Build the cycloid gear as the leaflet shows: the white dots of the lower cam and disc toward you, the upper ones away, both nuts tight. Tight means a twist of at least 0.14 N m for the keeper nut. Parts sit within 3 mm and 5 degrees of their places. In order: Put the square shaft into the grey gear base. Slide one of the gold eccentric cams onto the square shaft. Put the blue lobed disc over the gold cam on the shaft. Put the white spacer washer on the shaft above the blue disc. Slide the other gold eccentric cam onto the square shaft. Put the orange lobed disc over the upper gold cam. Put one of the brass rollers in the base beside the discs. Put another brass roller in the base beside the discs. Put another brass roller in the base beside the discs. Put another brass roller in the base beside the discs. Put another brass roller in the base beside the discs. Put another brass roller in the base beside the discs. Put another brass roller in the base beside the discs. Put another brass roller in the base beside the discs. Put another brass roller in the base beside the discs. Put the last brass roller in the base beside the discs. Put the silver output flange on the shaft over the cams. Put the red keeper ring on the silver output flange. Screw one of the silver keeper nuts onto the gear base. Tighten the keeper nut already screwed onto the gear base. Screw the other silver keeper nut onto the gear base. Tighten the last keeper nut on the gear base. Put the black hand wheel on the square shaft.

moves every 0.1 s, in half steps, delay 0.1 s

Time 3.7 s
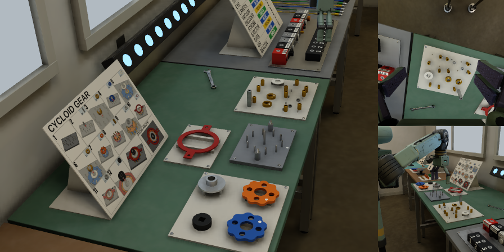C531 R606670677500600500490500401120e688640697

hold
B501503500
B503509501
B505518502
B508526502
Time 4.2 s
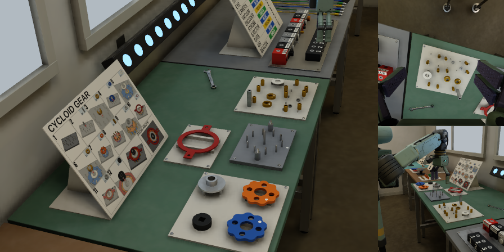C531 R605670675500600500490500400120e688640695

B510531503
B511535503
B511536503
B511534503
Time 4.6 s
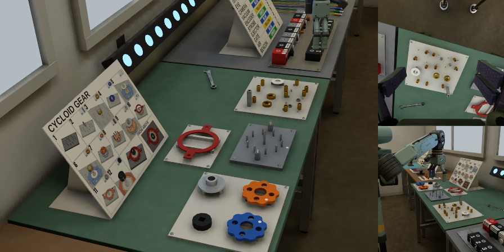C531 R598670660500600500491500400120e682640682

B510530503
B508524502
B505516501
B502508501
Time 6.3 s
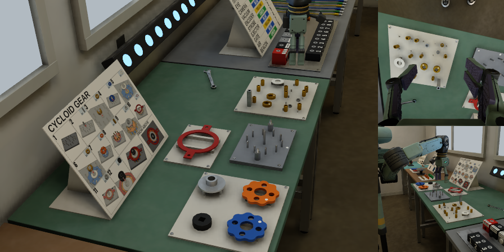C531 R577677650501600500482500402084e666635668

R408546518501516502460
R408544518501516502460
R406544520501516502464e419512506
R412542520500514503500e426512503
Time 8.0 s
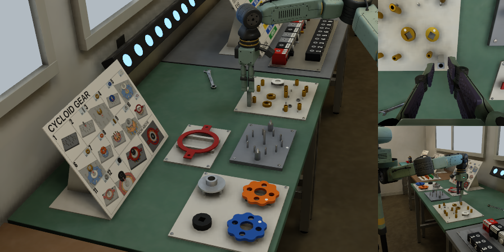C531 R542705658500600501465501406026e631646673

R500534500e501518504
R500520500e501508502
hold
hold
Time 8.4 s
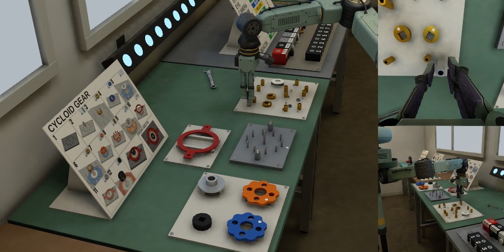C531 R542712658501600500465501406025e631650674

R499500498500500500484
hold
R500500500
hold
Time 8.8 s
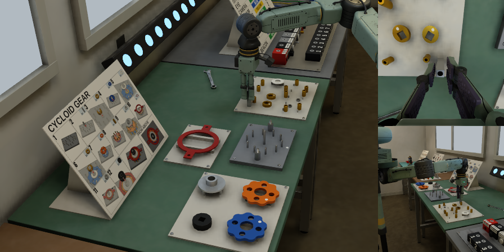C531 R542713658501600500465501406018e631650674

hold
hold
R500500500500500500495
hold
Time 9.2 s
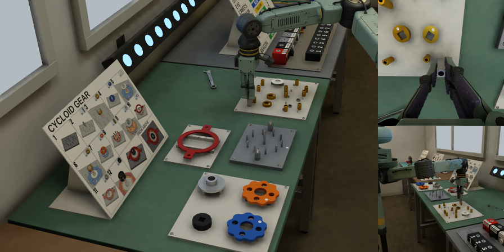C531 R542713658501600500465501406014e631650674

hold
hold
hold
R500486500
R500470500
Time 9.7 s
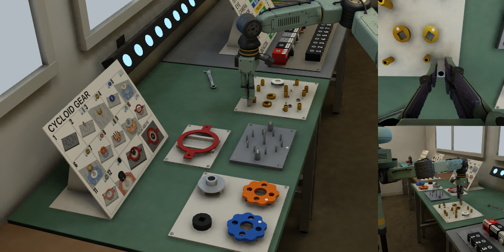C531 R542712658501600500465501406014e631650674

R500450500
R500438497e502468493
R501430489e499462490
R502434475e497468490
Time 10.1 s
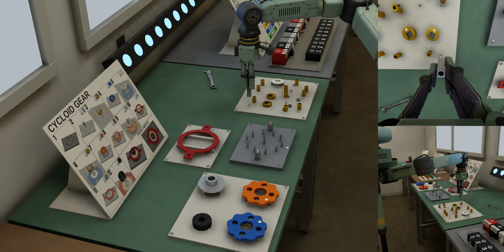C531 R542701658500600501465501406014e631645673

R504454444e494472490
R507476415e489476491
R509486397e482478489
R510488386e476478487
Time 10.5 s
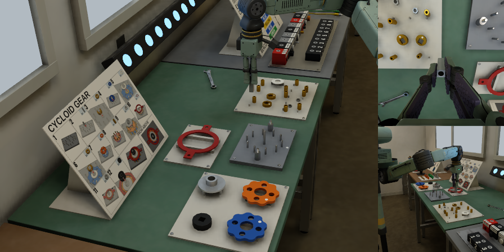C531 R543692643500600501465501406014e629639671

R509488387e464492489
R509488384e451510492
R510490389e447504487
R510490389e446486477
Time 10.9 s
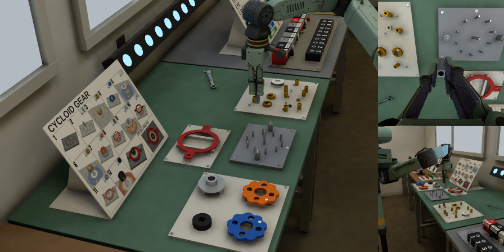C531 R545689618500600501465501406014e621637668

R510490392e441496477
R509496406e439516481
R505514438
R504530462
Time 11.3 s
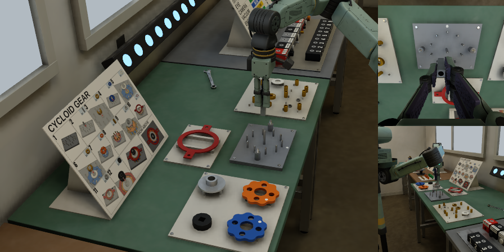C531 R547688597500600501465501406014e609636663

R501534483
R499530496498500501500
R500518500
hold
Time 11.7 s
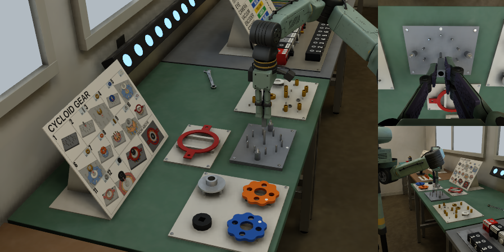C531 R547695593500600500465501406014e604639663

hold
hold
R500506503
R501510502
R501512502
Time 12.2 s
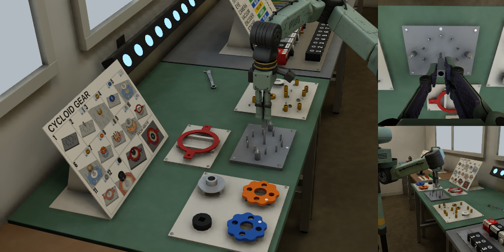C531 R547696594500600500465500406014e605640663

R501514502
R500516500
R500518500
R500526500
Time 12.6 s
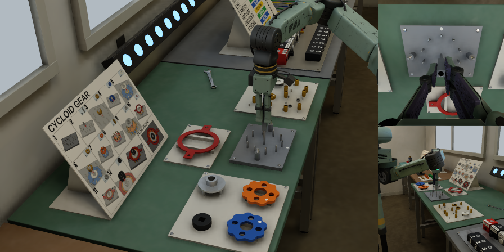C531 R548699594500600500465500406014e605642664

R500536500
R500540500e497514503
R500540500e497514503
R502532499e500508503
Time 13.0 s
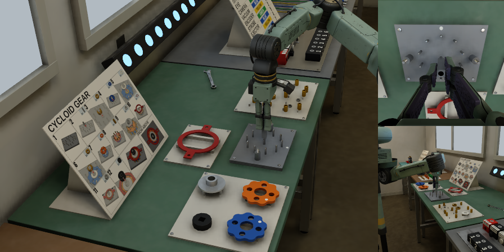C531 R547706594500600500465500406014e604645664

R500518500e498506501
R500506500
hold
hold
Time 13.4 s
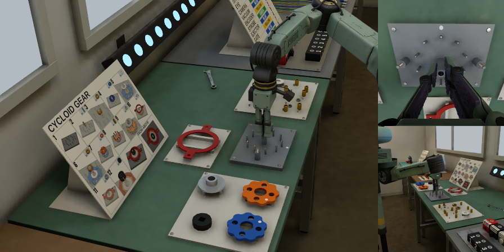C531 R548711594500600500465500406014e603647665

hold
R501500502500500500514
R501500502500500500506
hold
hold
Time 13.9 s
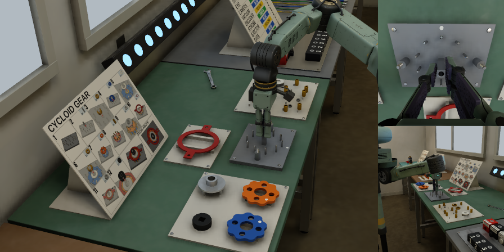C531 R548711594500600500465500406019e604647665

R499492498
R499480498
R500462500
R501444502
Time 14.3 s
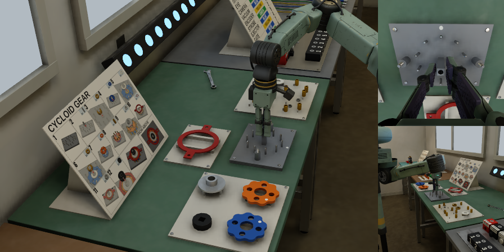C531 R548709594500600500465500406020e604646664

R503446513500500500525
R505464533e532482510
R508484562
R512496587
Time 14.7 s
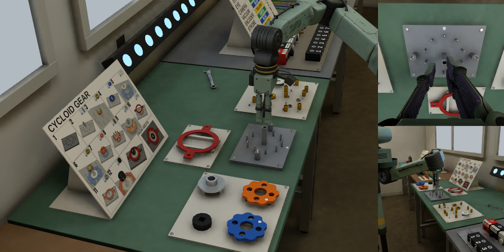C531 R548699597500600500465500406024e608642665

R516502605
R517504612e580520529
R515502613e576514522
R516502618502502499500e577516519
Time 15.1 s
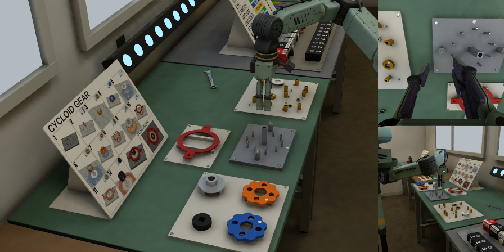C531 R551698618500600500465500406045e624646672

R517502615e567518514
R515502613e557514509
R515508603e551516507
R513518586e538516504
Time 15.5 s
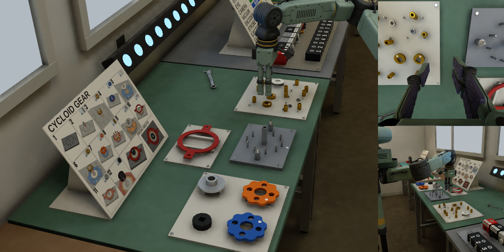C531 R555699644500600500465500407045e639650675

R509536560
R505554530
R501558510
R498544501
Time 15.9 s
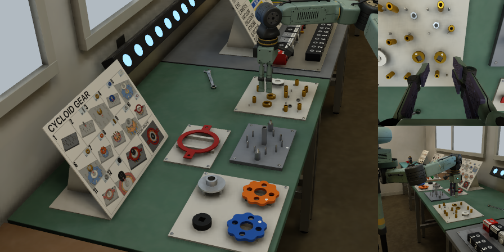C531 R558706658501600500464500407045e645655676

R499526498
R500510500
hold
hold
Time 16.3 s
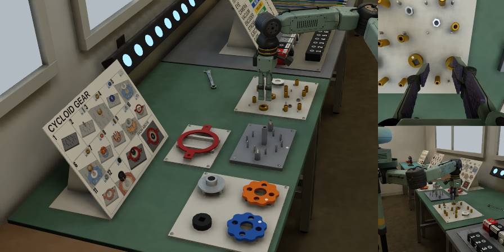C531 R558713658500600500464501407045e645659677

hold
R496500493
R493500485
R486500478e484494500
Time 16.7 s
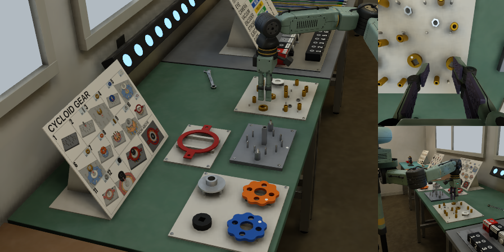C531 R557713657500600500465501407045e645659677

R484500472e477490498
R486502475
R491502484
R495498494
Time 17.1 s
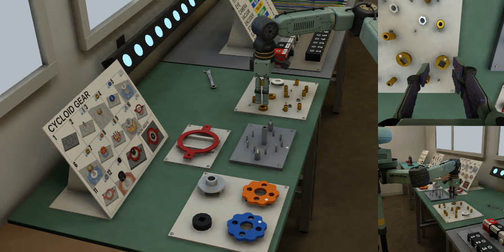C531 R554713652501600501465501407045e641658676

hold
hold
hold
R500510500
R500522500500498500500
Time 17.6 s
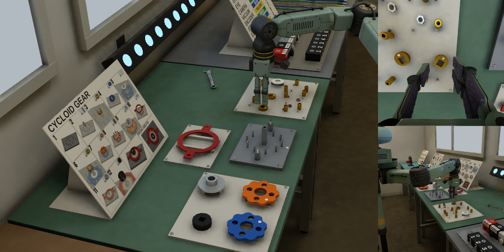C531 R554713651500600500464501407045e640658676

R500530500
R502534499
R500526500
R500514500
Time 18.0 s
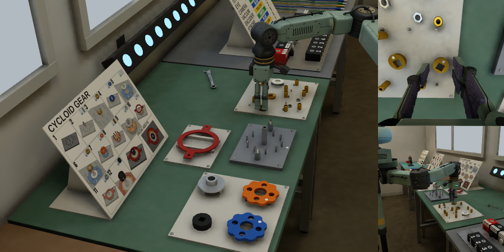C531 R554719651501600500465501406045e640661677

R500506500
hold
hold
R500500500500500500482
hold
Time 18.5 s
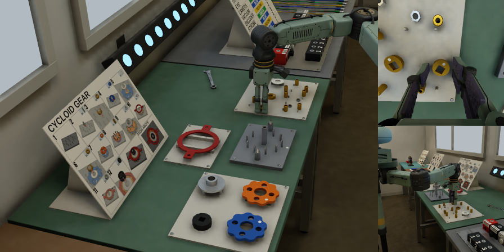C531 R554721651500600500465501406045e640662677

hold
hold
hold
hold
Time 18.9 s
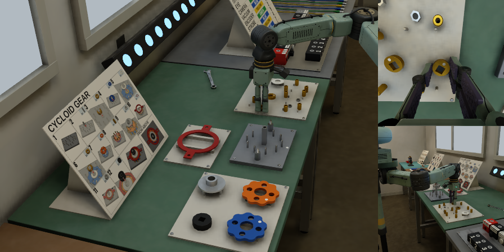C531 R554721651500600500465501406032e640662677

hold
hold
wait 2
R500488500
R500474500
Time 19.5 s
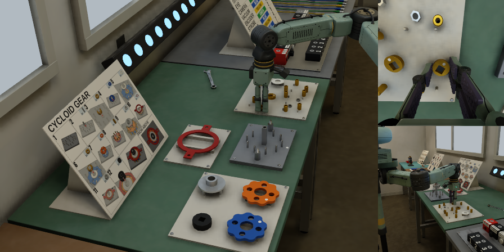C531 R554721651500600500465501406031e640662677

R500450500e497470497
R500428497e499458496
R499420490500498500500e495456494
R497424479500494500500e489462493
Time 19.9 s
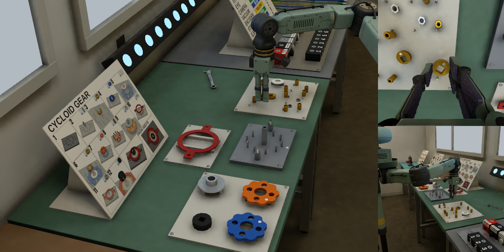C531 R554708651500600501465501406031e640657676

R497448453499488498500e476474494
R493472427499482498500e466484495
R492484407500476500500e454488492
R491488397500472500500e447488490
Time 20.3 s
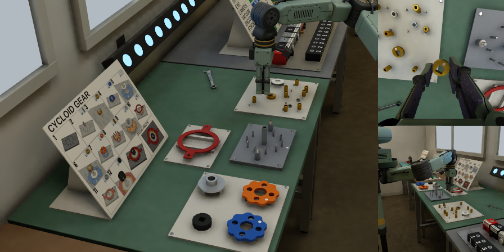C531 R552698639500600500476501403031e635650675

R491490394500472500500e441486487
R491492392497472500500e433484481
R491492394497472500500
R491490394500472500500
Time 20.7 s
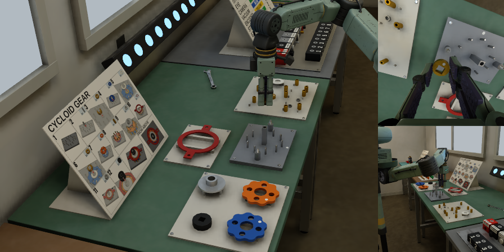C531 R550696615500600500497500400031e622647672

R492492404500476500500
R492498420497480500500e443492473
R495516449497486500500
R498534470498492501500
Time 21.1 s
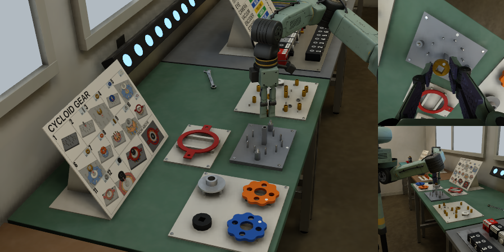C531 R548695596500600500515500401031e606645665

R500536487
R500528497
R500514500500500500500
hold
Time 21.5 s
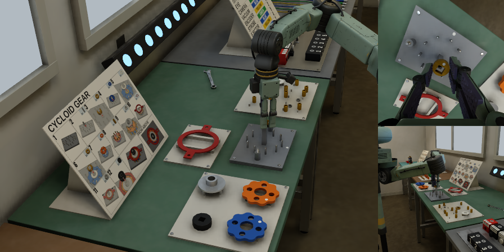C531 R548702593500600500517500401031e603648665

hold
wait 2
R501506502
R500512503
R500518503
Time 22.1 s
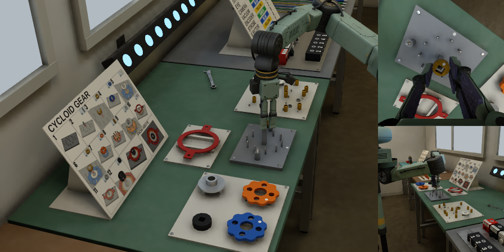C531 R548703593500600500517500401031e603648665

R500520500
R500532500
R500546500e500514503
R500552500
